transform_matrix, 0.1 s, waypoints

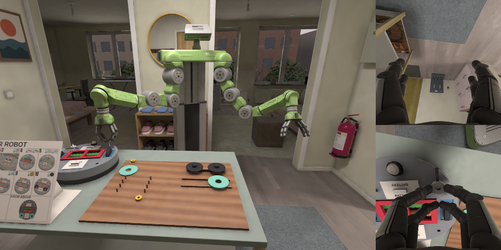R 285 -646 118, 0 0 -100, 25 97 0, 20, tips 19 -18 146, 18 18 146, -18 8 143, -18 -6 143. L 550 455 73, 41 -14 -90, 32 95 0, 126, tips 18 74 147, 18 -74 147, -18 -74 147, -18 74 147. Base. Camera 1327 -557 506, -89 33 -31, 35 94 -1
right matrix: -0.967 0.254 0.004 0.285 0.254 0.967 0.004 -0.646 -0.003 0.005 -1.000 0.118; gripper: 0.020; thumb: 0.019 -0.018 0.146; index: 0.018 0.018 0.146; middle: -0.018 0.008 0.143; ring: -0.018 -0.006 0.143
left matrix: -0.851 0.324 0.413 0.550 0.291 0.946 -0.142 0.455 -0.436 -0.001 -0.900 0.073; gripper: 0.126; thumb: 0.018 0.074 0.147; index: 0.018 -0.074 0.147; middle: -0.018 -0.074 0.147; ring: -0.018 0.074 0.147
base: 0.000 0.000 0.000

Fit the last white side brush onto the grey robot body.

right matrix: -0.962 0.274 0.004 0.285 0.274 0.962 0.015 -0.646 0.000 0.016 -1.000 0.113; gripper: 0.006; thumb: 0.019 -0.010 0.143; index: 0.018 0.005 0.142; middle: -0.018 0.007 0.142; ring: -0.018 -0.004 0.142
left matrix: -0.852 0.323 0.411 0.550 0.289 0.946 -0.144 0.455 -0.435 -0.004 -0.900 0.072
base: -0.001 0.000 0.000
